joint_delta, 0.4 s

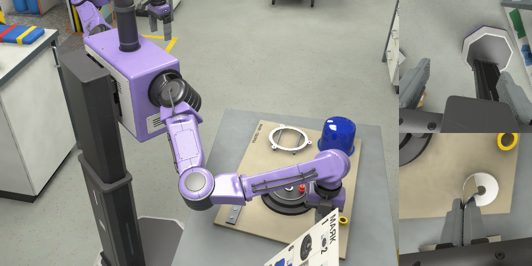R joints 125 127 71 96 25 127 -115, 227 -681 924, 0 -1 -100, 65 -76 1, 5. L joints 133 81 79 135 -12 -136 108, 323 275 1115, 0 0 -100, 0 -100 0, 94. Torso joints 752. Base. Camera -491 -1148 1864, 45 65 -61, 81 -59 -3

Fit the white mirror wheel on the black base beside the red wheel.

R486492535534482559573495 B500500500
